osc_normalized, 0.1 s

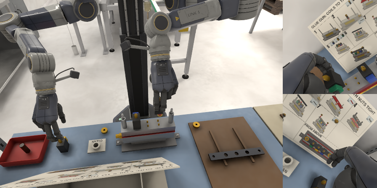R 520 -314 975, 1 0 -100, 100 -1 1, 60, tips 15 9 125, 24 84 125, 7 85 126, -10 40 66, -21 39 59. L 526 37 1064, 1 0 -100, -100 1 -1, 40, tips 15 -18 124, 24 -73 125, 7 -73 125, -10 -43 56, -22 -41 51. Base. Camera 920 -44 1483, -72 5 -69, 11 99 -4

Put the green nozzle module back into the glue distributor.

[0.000, -0.042, -0.061, 0.000, 0.000, 0.000, -0.25, 0.000, 0.000, 0.000, 0.000, 0.000, 0.000, 0.000, 0.000, 0.000, 0.000, 0.000, 0.000, 0.000, 0.000, 0.000, 0.000, 0.001, -0.085, 0.000, 0.000, 0.000, 0.47, 0.000, 0.000, 0.000, 0.000, 0.000, 0.000, 0.000, 0.000, 0.000, 0.000, 0.000, 0.000, 0.000, 0.000, 0.000, 0.000, 0.000, 0.000]
